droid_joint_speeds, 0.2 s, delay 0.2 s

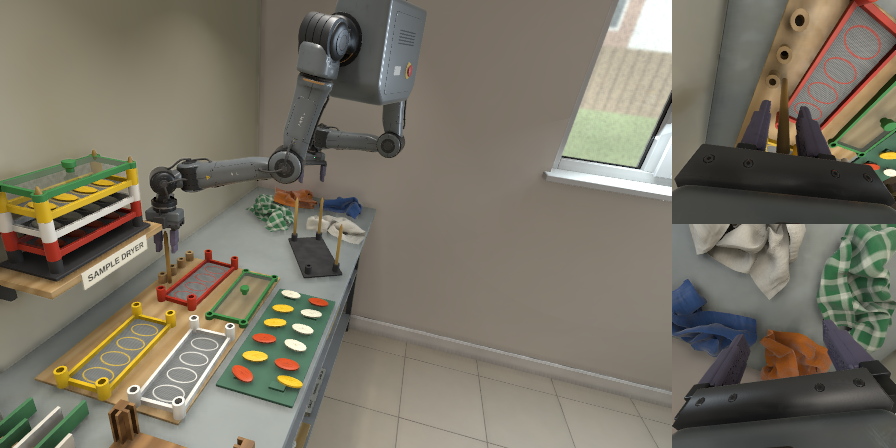R joints -13 2 -7 104 41 -91 1, 339 -260 983, 0 0 -100, 57 82 0, 94. L joints 6 4 26 75 28 -81 66, 385 487 936, -5 7 -100, -87 -50 0, 34. Torso joints 713. Base. Camera -495 1159 1546, 39 -81 -43, -87 -48 11

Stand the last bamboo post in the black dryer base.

[0.00, 0.00, 0.00, 0.00, 0.00, 0.00, 0.00, 0.00, 0.00, 0.00, 0.01, -0.01, -0.01, 0.01, 0.00, 0.63, 0.000, 0.000, 0.000, 0.00]
